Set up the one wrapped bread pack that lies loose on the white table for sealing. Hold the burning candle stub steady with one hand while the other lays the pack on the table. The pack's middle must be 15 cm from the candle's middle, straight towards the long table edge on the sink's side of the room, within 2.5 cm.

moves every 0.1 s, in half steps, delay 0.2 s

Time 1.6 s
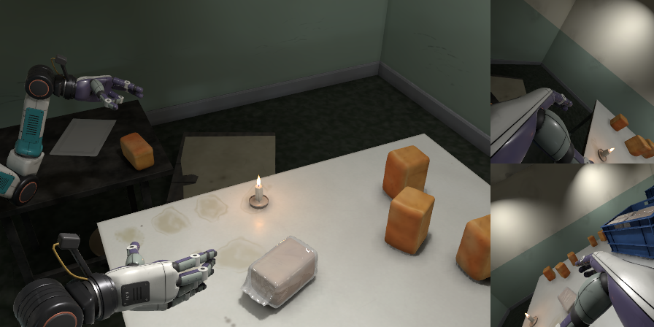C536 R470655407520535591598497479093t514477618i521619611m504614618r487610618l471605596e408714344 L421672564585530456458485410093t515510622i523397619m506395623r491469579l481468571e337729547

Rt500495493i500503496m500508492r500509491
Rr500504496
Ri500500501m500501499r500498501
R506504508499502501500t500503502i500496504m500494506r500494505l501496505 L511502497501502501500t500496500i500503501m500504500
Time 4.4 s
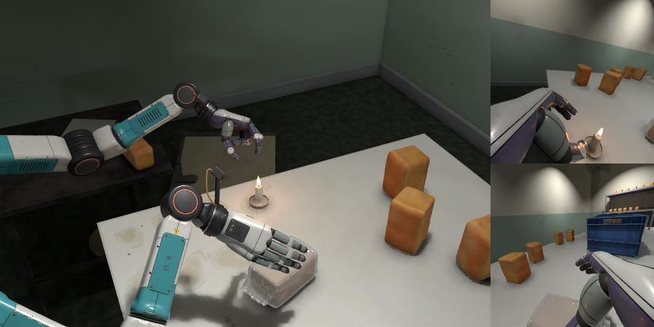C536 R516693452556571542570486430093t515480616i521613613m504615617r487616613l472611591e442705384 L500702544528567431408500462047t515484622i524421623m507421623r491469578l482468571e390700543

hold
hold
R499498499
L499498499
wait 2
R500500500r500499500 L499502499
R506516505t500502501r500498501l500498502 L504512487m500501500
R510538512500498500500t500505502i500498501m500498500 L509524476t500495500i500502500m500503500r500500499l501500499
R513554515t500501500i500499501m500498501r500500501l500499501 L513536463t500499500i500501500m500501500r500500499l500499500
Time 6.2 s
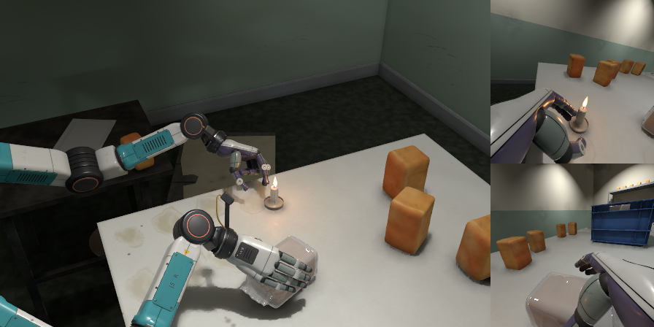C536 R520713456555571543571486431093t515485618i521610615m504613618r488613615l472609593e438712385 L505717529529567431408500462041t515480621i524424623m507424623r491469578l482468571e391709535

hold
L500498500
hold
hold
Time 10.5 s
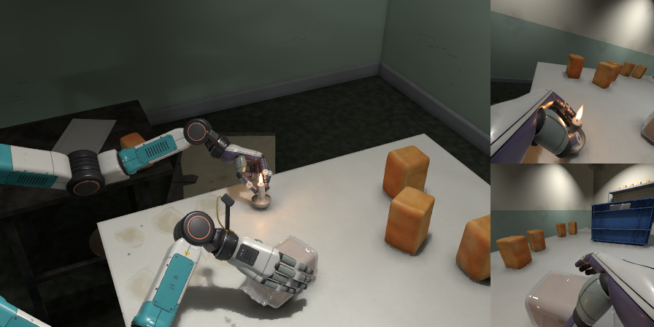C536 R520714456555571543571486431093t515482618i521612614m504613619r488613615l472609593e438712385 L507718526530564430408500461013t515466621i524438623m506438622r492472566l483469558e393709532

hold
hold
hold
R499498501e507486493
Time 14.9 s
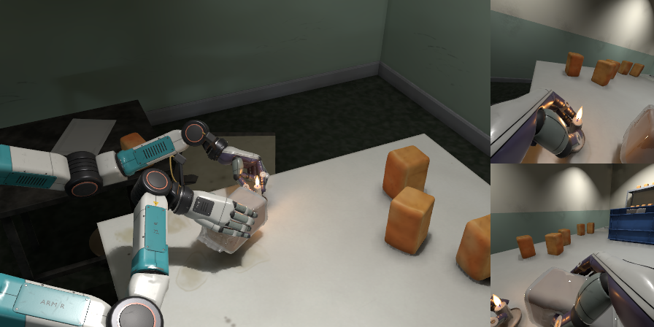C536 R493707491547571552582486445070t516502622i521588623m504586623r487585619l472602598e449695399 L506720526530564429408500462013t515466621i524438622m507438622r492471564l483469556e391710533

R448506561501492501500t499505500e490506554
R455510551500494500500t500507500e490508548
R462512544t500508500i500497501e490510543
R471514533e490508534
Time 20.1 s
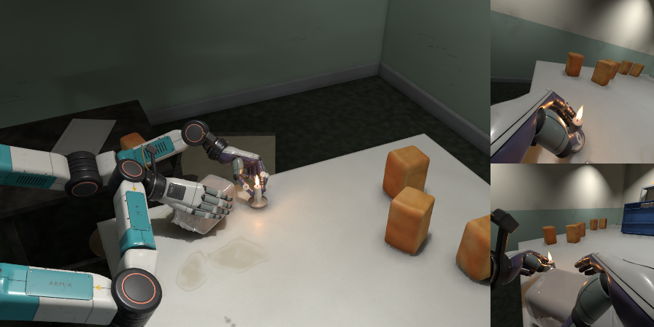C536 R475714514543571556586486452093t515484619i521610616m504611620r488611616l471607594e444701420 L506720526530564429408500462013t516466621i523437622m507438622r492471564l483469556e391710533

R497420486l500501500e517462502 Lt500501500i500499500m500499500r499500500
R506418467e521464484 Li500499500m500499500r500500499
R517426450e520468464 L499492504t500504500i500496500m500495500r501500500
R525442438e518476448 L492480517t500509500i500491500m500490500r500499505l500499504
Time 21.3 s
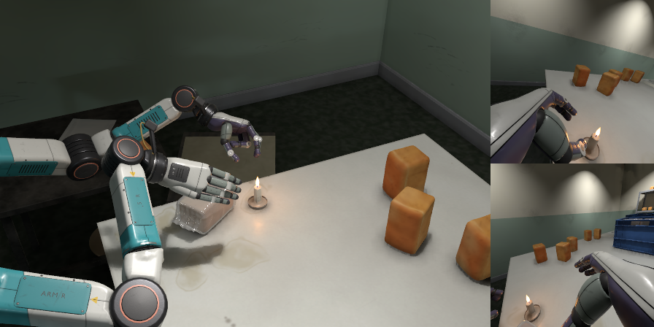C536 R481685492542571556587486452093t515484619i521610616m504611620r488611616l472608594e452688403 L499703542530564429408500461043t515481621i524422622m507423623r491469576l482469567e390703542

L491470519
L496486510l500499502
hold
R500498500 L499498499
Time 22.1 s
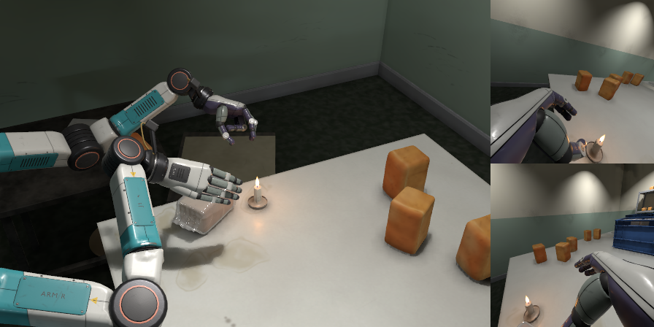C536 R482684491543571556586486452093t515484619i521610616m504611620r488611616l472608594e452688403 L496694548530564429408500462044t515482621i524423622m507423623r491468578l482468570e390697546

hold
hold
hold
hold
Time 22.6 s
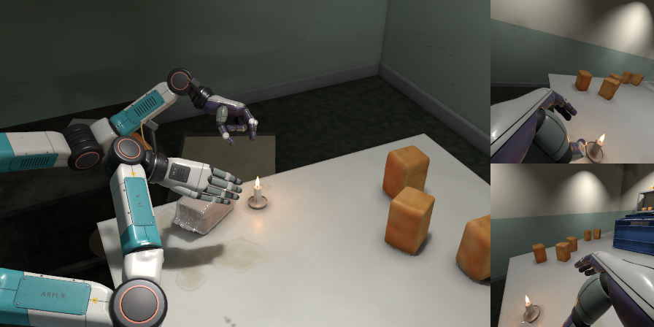C536 R482684491543571556586486452093t515484619i521610616m504611620r488611616l472608594e452688403 L496694548530564429408500462044t515482621i524423622m507423623r491468578l482468570e390697546

done
